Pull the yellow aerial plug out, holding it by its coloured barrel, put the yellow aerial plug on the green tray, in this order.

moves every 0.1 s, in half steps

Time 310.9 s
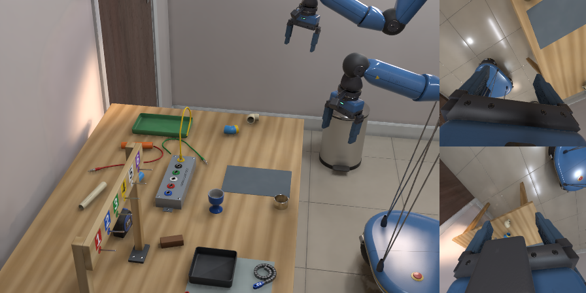C533 R575714761486599496587510452094e657684751 L591730628490600500435493575094e674692634

hold
hold
B503502501
B506504502
B509505502
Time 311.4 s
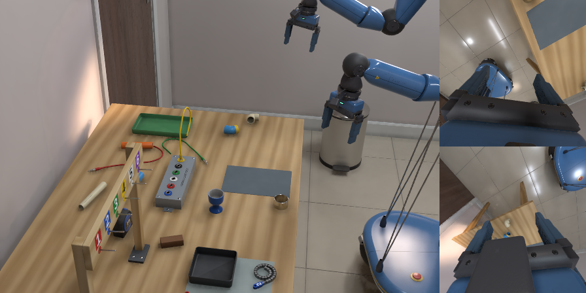C533 R574713760486599496587510452094e655684750 L590730627490600500434493575094e673692633

B511507503
B514509504
B516510505
B518511506
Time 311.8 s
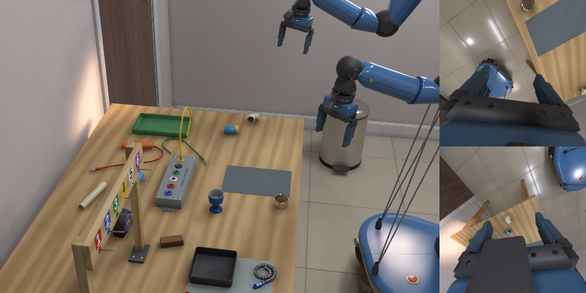C533 R567714754486599496588510453094e649684746 L585730622490600500434493574094e667692629

B521513507
B523515507
B525516507
R498500498 B527517508
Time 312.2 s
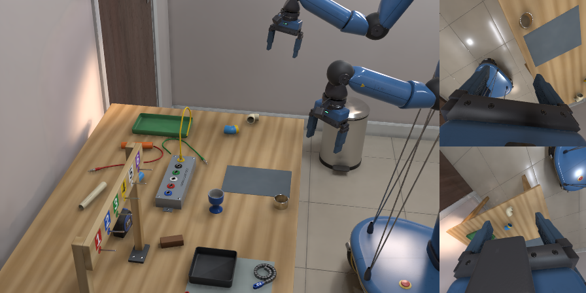C533 R555714745486599495589510455094e637684738 L576730613490600500432493573094e658692622

B529518509
B530519510
B532520510
B533521510
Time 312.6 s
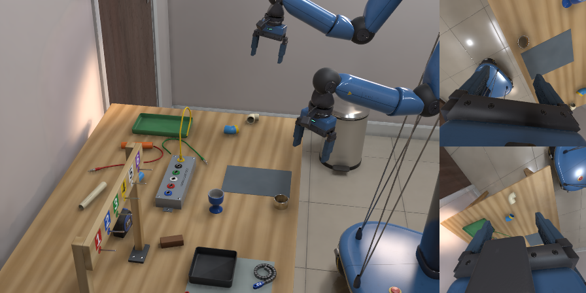C533 R542714734487599495590510458094e622684727 L566730602490600500430493571094e647692612

B534521510
B535522511
B536523511
B536523511
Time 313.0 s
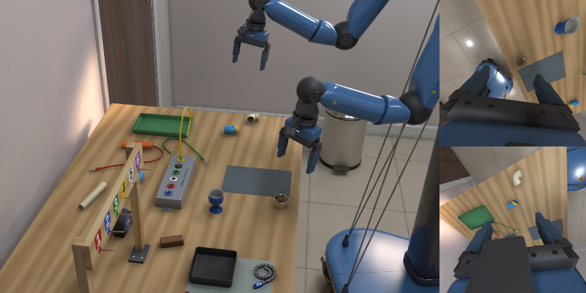C533 R522714716487599494592510461094e605684714 L551730586490600499427493569094e633692600

B536522511
B536522511
B535523511
B535523511
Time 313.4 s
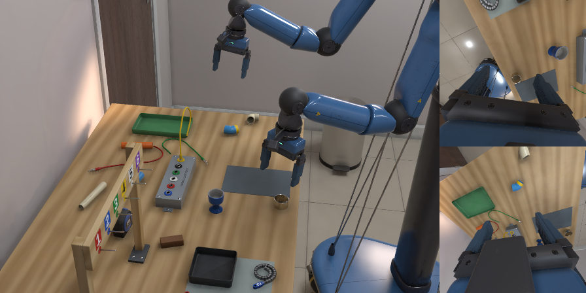C533 R507714702487599494593510464094e588684701 L540730573490600499425493566094e620692588

B535522510
B534521510
B533521510
B532520510
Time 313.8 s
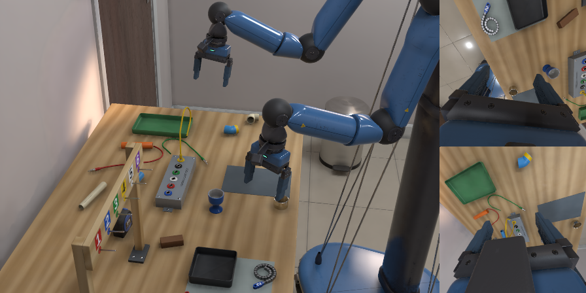C533 R489714684487599494594510467094e572684687 L527730555490600499423493564094e608692575

B531519510
B529518509
B527517508
B525516508
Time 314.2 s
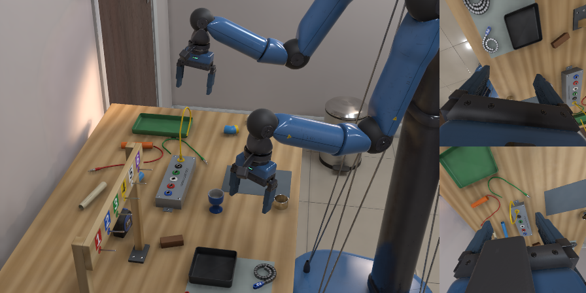C533 R476714669488599493595510470094e558684675 L517731542491600498421493561094e598692564

B523514507
B520513506
B518511506
B516510505
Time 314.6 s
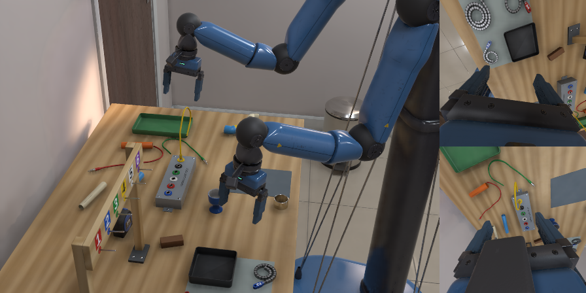C533 R467714659488599493595510472094e549684666 L511731533491600498420493560094e591692556

B514508504
B511507503
B508505502
B505503502
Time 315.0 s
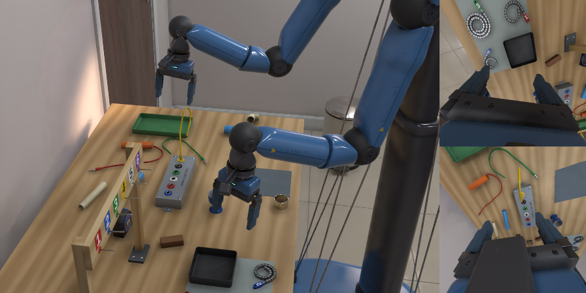C533 R462714653488599493596510473094e544684662 L507731527491600498419493559094e587692552

B503502501
hold
hold
hold
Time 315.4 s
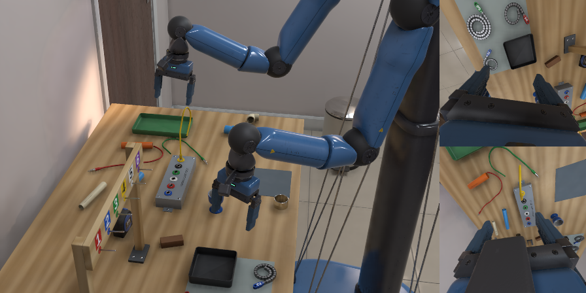C533 R462714652488599493596510473094e544684661 L507730527490600498419493559094e586692551

hold
hold
R503500494504494503500
R506500491509486508500
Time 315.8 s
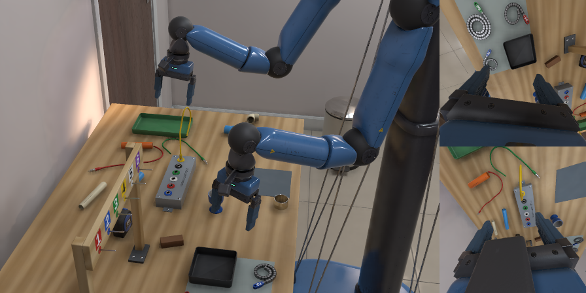C533 R462714652486599494596512477094e544684661 L507730527491600498419493559094e586692551

R510502488512482510500
R515504485514478511500
R518510483516474511500
R518516481516472513500
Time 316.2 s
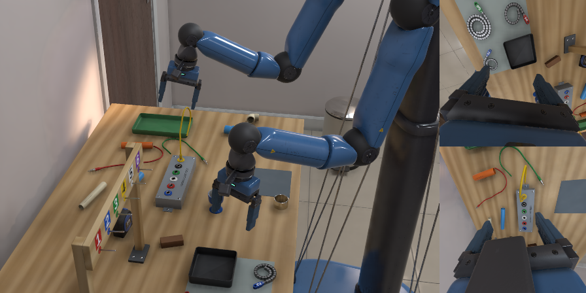C533 R465716648477597502597523496094e551687659 L507730527490600498419493559094e586692551

R522518480516470513500
R524520482518470512500
R523522484518470512500
R523524484516470511500
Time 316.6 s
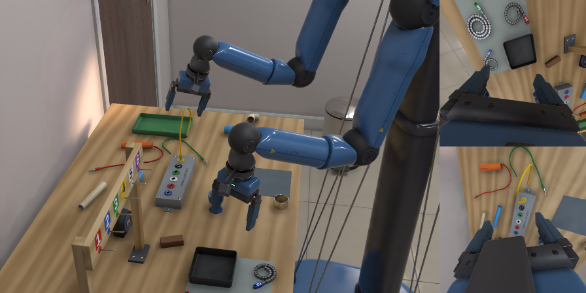C533 R470720645468595508594530519094e562691658 L507730527491600498419493559094e586692551

R523526484517470509500
R523528486517470509492
R521528488517470509500
R520528490517470509484
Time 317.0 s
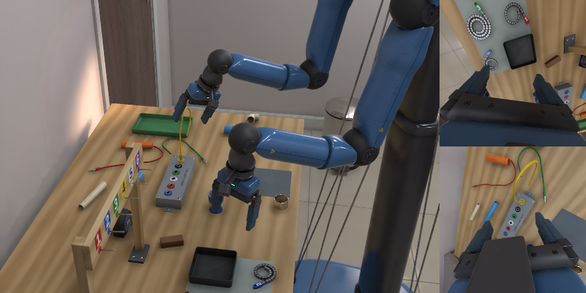C533 R475727641458590512582532548094e572693659 L507730527490600498419493559094e586692551

R520530492517470509500
R520530492519470510479
R518530493519470510500
R515532497519472510492
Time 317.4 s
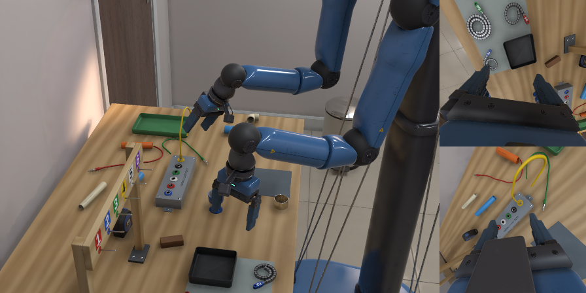C533 R479733640448585513566529569063e582694662 L507730527490600498419493559094e586692551

R513532498520472510500
R510532500520472510492
R506534501520472510500
R502534502522474510492
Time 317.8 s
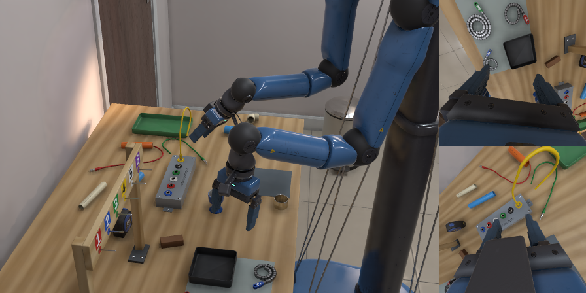C533 R481741640439578515547521586047e589694665 L507730527490600498419493559094e586692551

R499534504522476510500
R497530506520478510492
R493528507519482510500
R488524508517486507500
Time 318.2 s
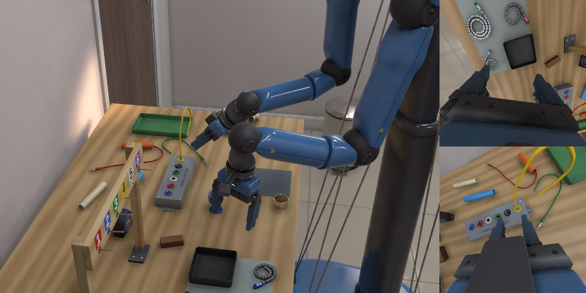C533 R480748641431570516532510594038e591694666 L507730527490600498419493559094e586692551

R484522507515488505500
R482518507513488505500
R485516505511490504500
R489512504507494503500
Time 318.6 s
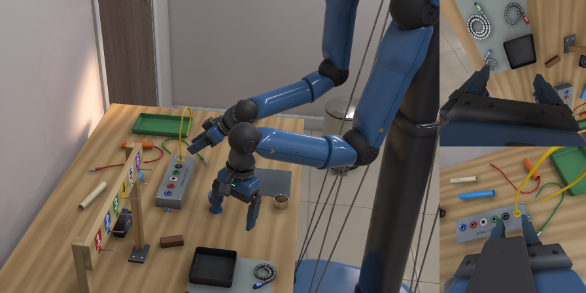C533 R476752642427566517524501597038e590694665 L507730527490600498419493559094e586692551

R493506503504498503500
R498502502
hold
hold
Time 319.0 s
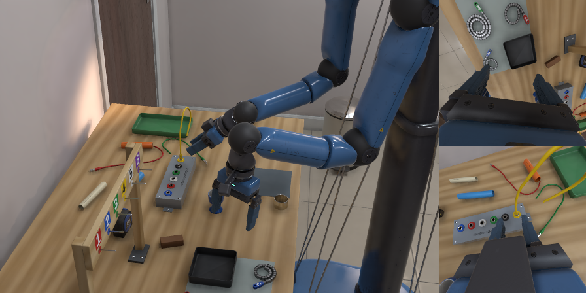C533 R476753643427566517523500597038e589694665 L507730527490600498419493559094e586692551

R488510508500500500496
R474520517500500500493
R468526518
R468528516
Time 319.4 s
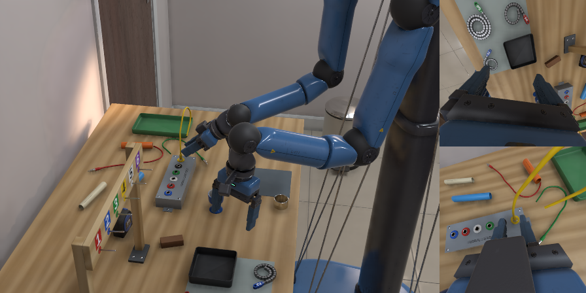C533 R470757646427566517523500597031e585694663 L507730527490600498419493559094e586692551

R471526513500500500496
R476522510500500500493
R485516505
R489510504
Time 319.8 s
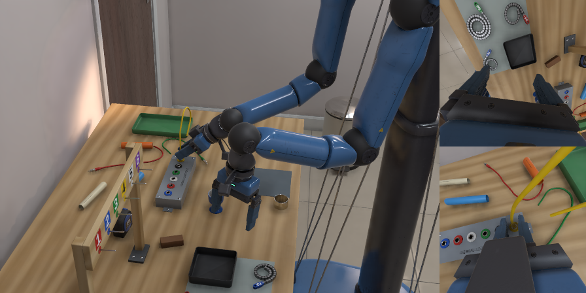C533 R465762648427566517523500597024e579694661 L507730527490600498419493559094e586692551

R493506503
hold
hold
R500498498500500500476
hold
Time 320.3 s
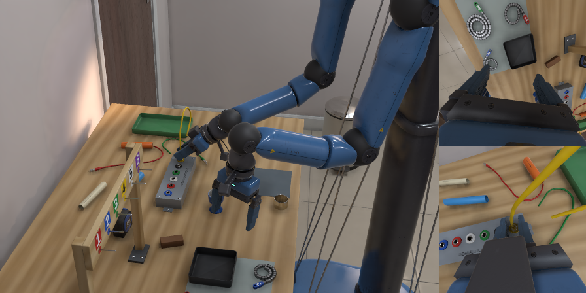C533 R464763648427566517523500597024e578694661 L507730527490600498419493559094e586692551

hold
hold
hold
hold
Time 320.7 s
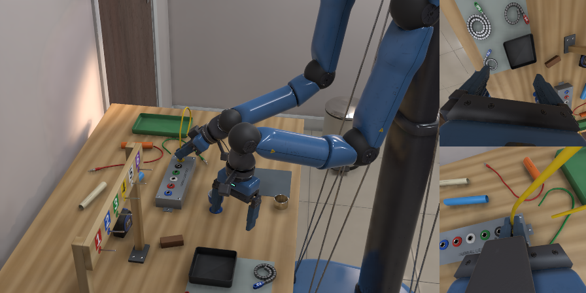C533 R464763648427566517523500597007e578694661 L507730527490600498419493559094e586692551

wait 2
R500496500
R500492500
R500486500
R502480500
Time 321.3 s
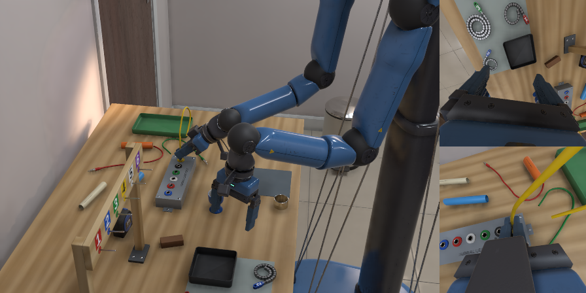C533 R464762648427567517523500597008e578694661 L507731527491600498419494559094e586692551

R502472500
R502468500
R502464500
R502468500
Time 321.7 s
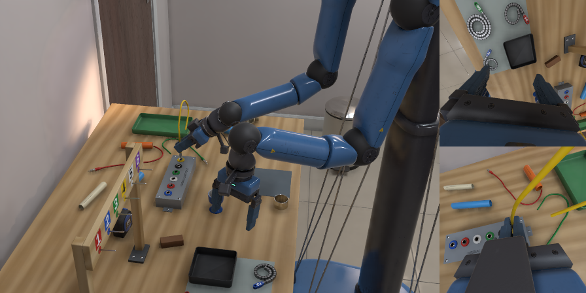C533 R464755648426565517523500597007e580694662 L507730527490600498419493559094e586692551

R502470500
R500468500
R500470500
R502474500
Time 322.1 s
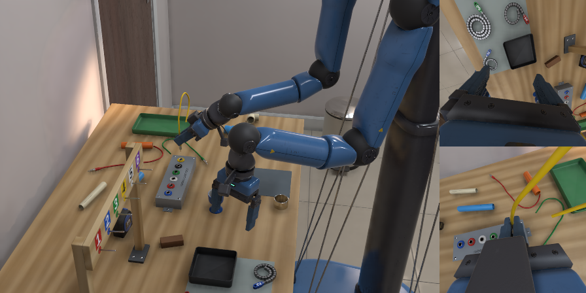C533 R464748648427566517523500597008e582694662 L507730527491600498419493559094e586692551

R502484500
hold
hold
R500500500
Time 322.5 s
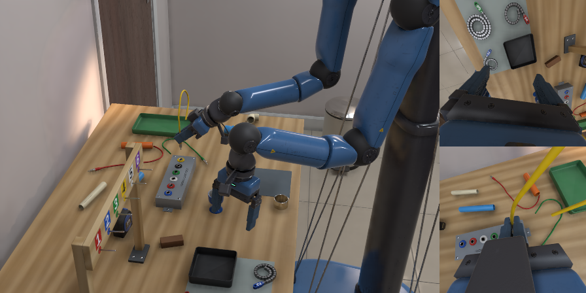C533 R464747648427566517523500597008e582694662 L507730527490600498419493559094e586692551

hold
R500498500502498498500
R499492504507494497500
R498486510511490494500
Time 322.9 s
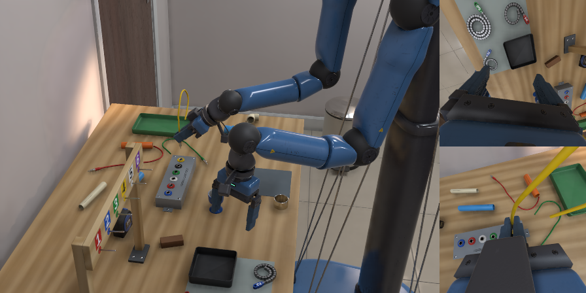C533 R464746648427566517520496598008e582694662 L507730527490600498419493559094e586692551

R497486516516486491500
R494486521520482490500
R491486527523480488500
R490488531525478486500
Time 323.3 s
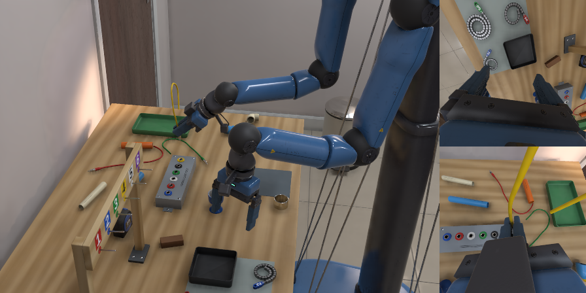C533 R463743653430570518505480598008e581694662 L507730527490600498419493559094e586692551

R488490532525476486500
R485492534525476486500
R485494534525476486500
R485496536525476486500
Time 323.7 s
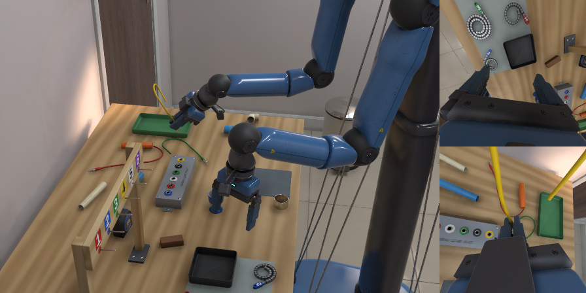C533 R460742660434573519486464592008e577694662 L507730527490600498419493559094e586692551

R485496538523474486500
R485498538523474486500
R485500538523474486500
R483500537523474486500
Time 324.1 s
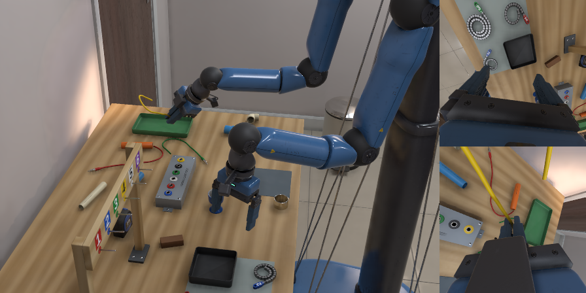C533 R456742670438576519461449577008e572693663 L507730527490600498419493559094e586692551

R483500537523474486500
R484502540521474486500
R482502539521474488500
R482502539521474486500
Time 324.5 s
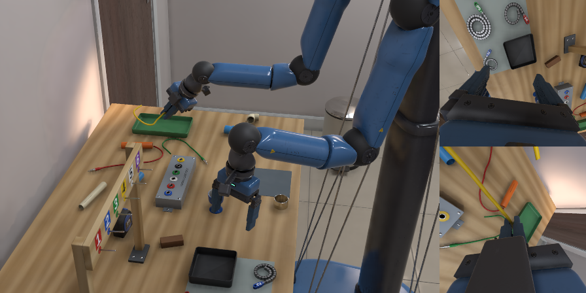C533 R451742678442579520442443558008e566692664 L507730527490600498419493559094e586692551

R482502539521472486500
R484504540521472486500
R485504538519472485500
R483504537519472485500
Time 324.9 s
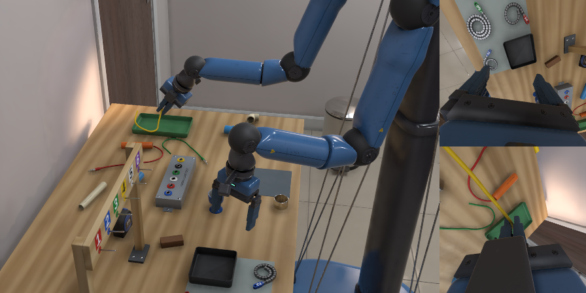C533 R447743687447582520425443534008e559690666 L507730527490600498419493559094e586692551

R482506539519472485500
R482506539519472487500
R482506539517472487500
R485508538517470485500
